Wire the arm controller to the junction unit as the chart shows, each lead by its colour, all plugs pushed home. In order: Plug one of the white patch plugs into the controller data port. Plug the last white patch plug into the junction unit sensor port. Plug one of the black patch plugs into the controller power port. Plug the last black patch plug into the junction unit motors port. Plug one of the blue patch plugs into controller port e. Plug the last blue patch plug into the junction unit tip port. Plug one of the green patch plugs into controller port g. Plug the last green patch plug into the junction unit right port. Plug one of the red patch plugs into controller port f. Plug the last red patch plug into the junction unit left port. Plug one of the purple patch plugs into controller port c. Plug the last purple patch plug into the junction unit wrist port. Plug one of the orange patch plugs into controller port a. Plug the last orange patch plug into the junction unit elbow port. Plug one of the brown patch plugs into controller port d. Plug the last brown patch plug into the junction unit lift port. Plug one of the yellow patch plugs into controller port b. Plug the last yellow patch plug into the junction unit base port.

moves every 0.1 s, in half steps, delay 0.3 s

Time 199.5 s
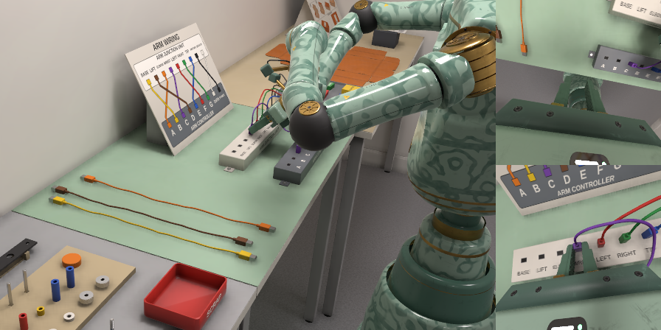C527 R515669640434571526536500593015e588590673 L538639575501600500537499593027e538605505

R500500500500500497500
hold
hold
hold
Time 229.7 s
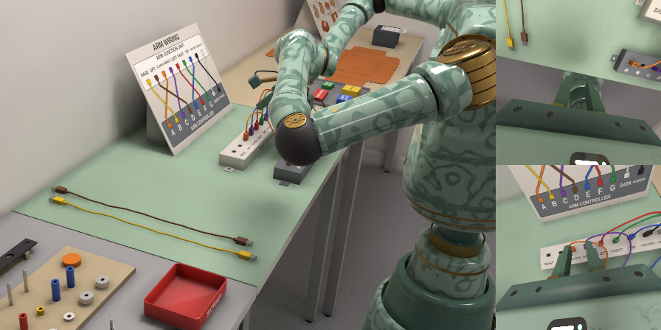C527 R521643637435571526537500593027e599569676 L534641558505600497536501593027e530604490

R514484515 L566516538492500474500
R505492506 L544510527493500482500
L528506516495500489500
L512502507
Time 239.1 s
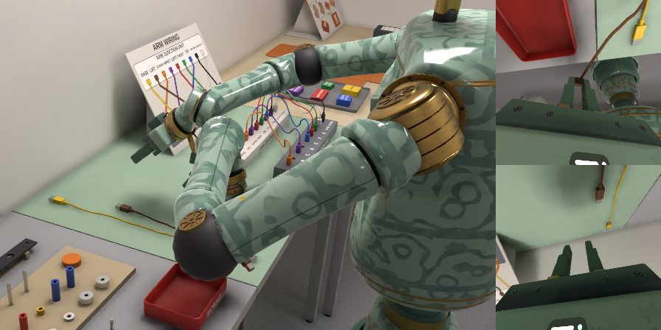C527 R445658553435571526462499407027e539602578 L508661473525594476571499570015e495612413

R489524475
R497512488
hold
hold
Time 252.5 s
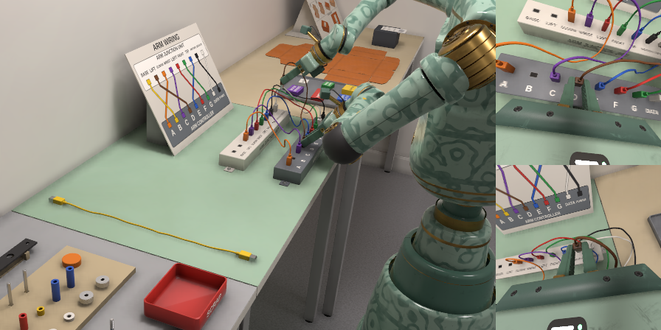C527 R536644680434571526537500593015e618569709 L550669627434570526536500593015e561631545

hold
hold
hold
L499500502498500499500
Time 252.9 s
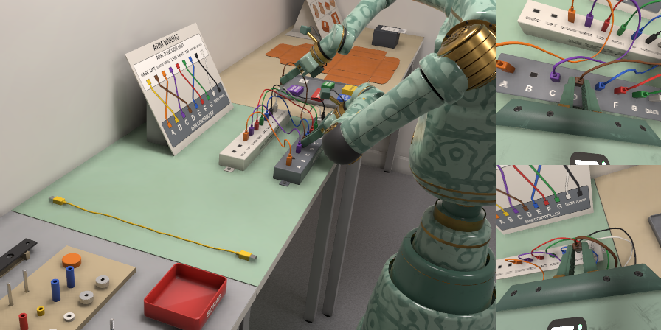C527 R536644680434571526537500593015e618569709 L550668627434570526536500593015e561631545

L499500502498500499515
L499500502500500500512
hold
hold
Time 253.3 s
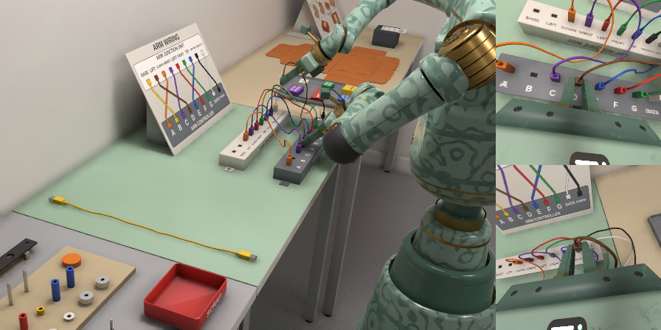C527 R536644680434571526537500593015e618569709 L550668627434571525536500593015e561631545

hold
L503498500
L504496498
L508488496
L513476492498500499500
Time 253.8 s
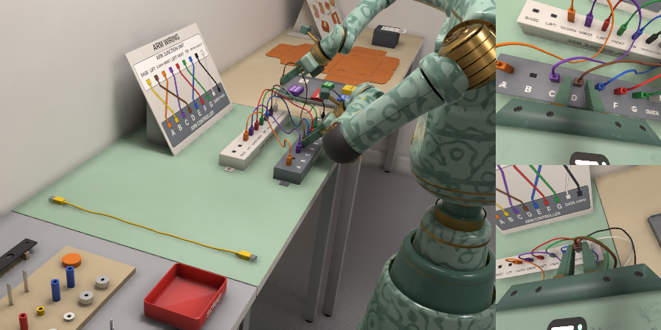C527 R536644680434571526537500593015e618569709 L550669628434570525536500593027e561631545

L517460487498500493500
L517444480495500486500
L511434471489500477500
L504428464486500468500
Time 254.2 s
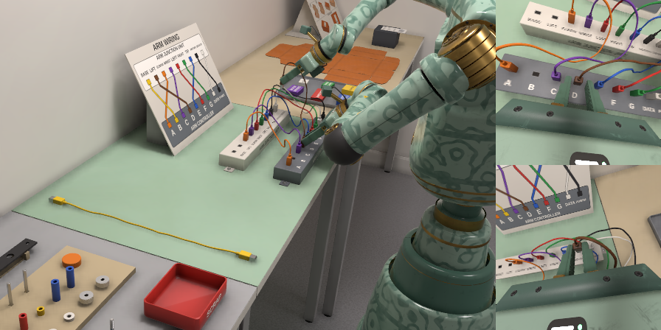C527 R536644680434571526537500593015e618569709 L552665626435572525536500593027e562632545

R500500497 L494440454486500468500e528520506
R499500494 L485454447488500472500e473482486
R495498489 L479466437489500475500e413434456
R487498473 L471476422489500477500e403418426
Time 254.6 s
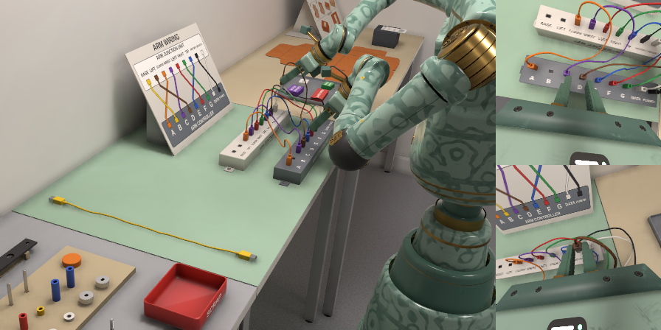C527 R536644680434571526537500593015e618569709 L554652620448583520536500593027e566635544

R478498452 L464484404489498477500e423422402
R470496429 L464488397489498477500e448430392
R462496413 L464490397491500479500e464432390
R458496405 L461490397492500477500e483442391
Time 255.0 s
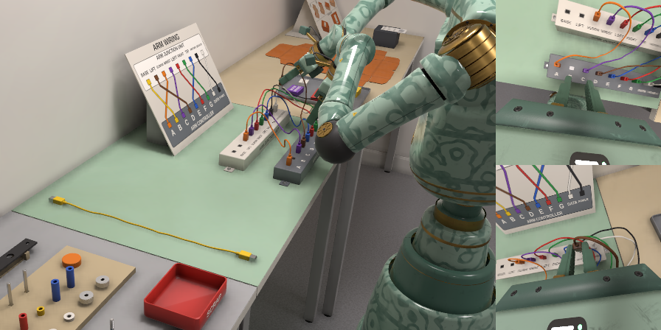C527 R534644676434571526537500593015e613569706 L549644604467593513537500593027e550621529

R456496404 L461488397492500477500e502458400
R458496405 L463488398491500479500e513466411
R458494402498498499500 L465490402491498479500e518468421
R459494403 L470490416491498481500e517472436
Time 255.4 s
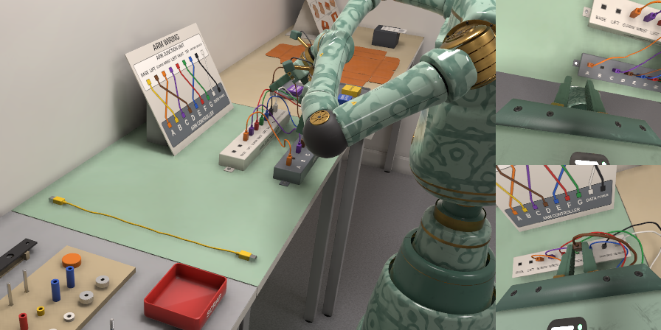C527 R525644657434571526537500593015e597570692 L540642581483598507537500593027e546610506

R459498408 L475492432493500485500
R460510419 L485496457496500492500
R464524434 L492498477498500496500
R468546459 L497498490
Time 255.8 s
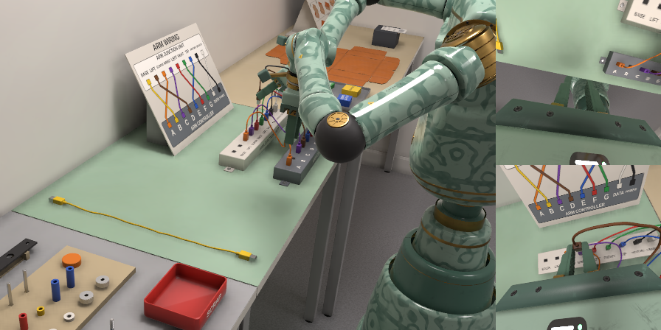C527 R516643635435571526536500593015e585572674 L533640561498600501536500593027e550604491

R474562481
R484566495
R492558504
R498540503
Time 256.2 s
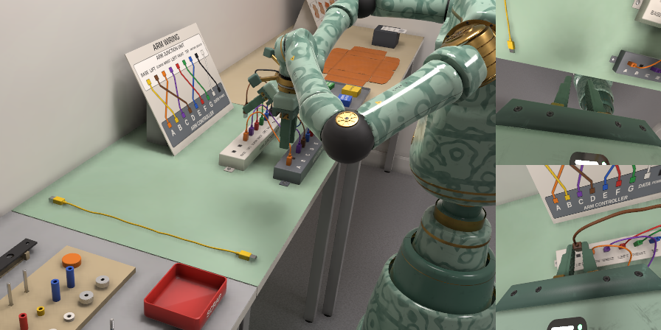C527 R508651622435572526537500593015e581581661 L531639556501600500537500593027e551603489

R500522503
hold
R502502501
hold
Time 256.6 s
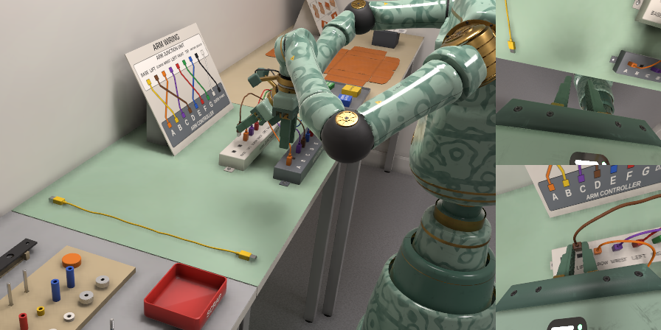C527 R506661622435571525536500593015e581587659 L531639556501600500537500593027e551603489

hold
hold
R502502497
R504506495
R505508494
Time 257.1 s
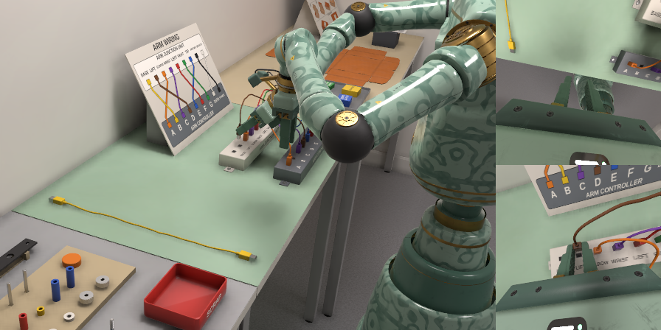C527 R506663622434571525536500593015e581588659 L531639557501600500537500593027e551603489

R505508494
R505508494
R504508495
R501508498
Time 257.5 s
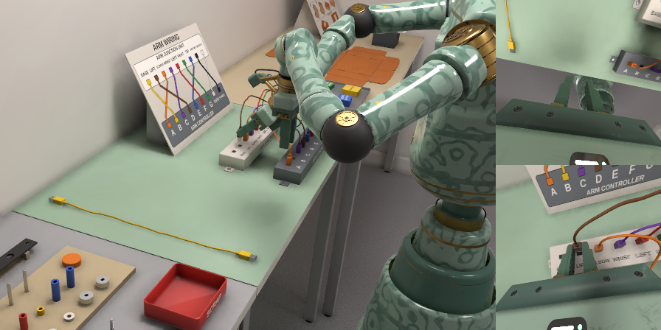C527 R506664621434571525536500593015e581589658 L531639557501600500537500593027e551603489

R501510498
R501510498
R502510501
R502510501
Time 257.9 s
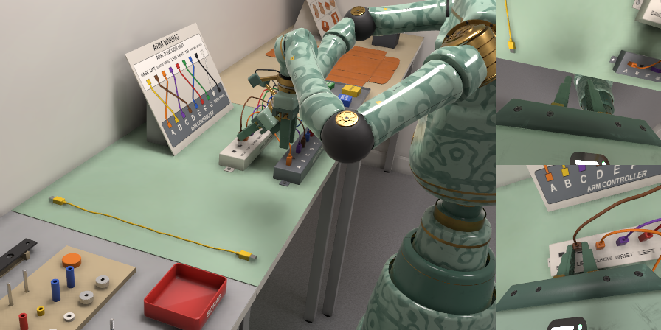C527 R507666620434571525536500593015e582591657 L531639557501600500537500593027e551603489

R500512500
R500512500
R500514500
R499516502e499504492
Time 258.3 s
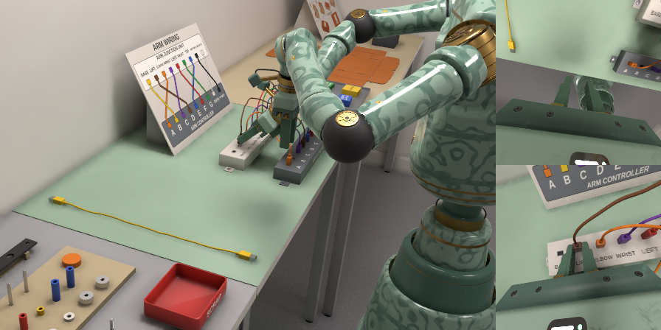C527 R507669620434571525536500593015e582592656 L531639556501600500537500593027e551603489

R499518502500500497500
R500516503
R500522503
R499502502500500500500
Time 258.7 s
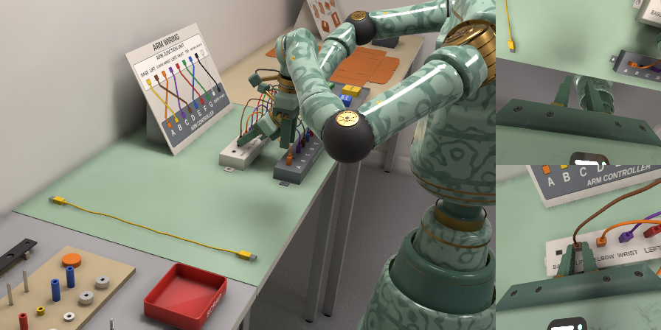C527 R507670620434571526536500593015e582593655 L531639556501600500537500593027e551603489

R499502502500500497500
hold
hold
hold
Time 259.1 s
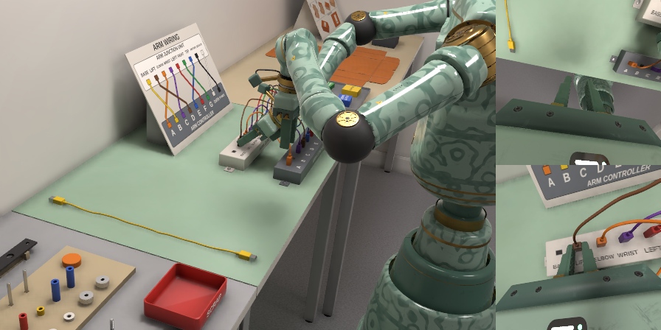C527 R507670620434570526536500593015e582593655 L531640557501600500537500593027e551603489

hold
R500500500
hold
hold
hold
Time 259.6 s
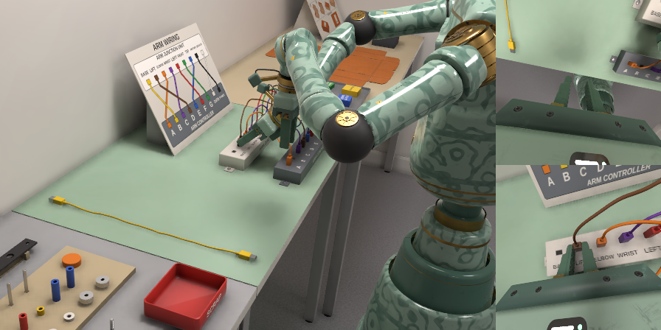C527 R507670620434571526536500593015e582593655 L531639557501600500537500593027e551603489

R500500500500500500515
R500500500500500500512
hold
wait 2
R502498501
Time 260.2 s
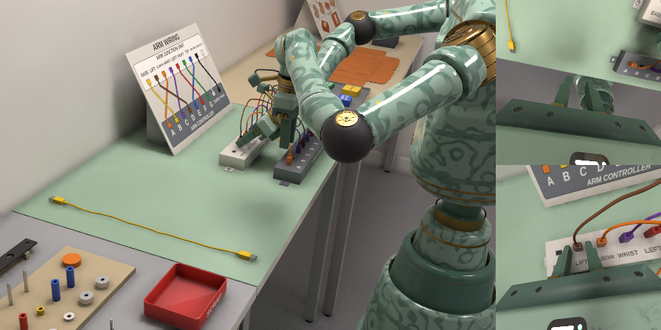C527 R507670620434571526536500593027e582593655 L531639557501600500537500593027e551603489

R504496501
R510486497498500499500
R515472496
R520454500
R525438506
R526426519 L503500502
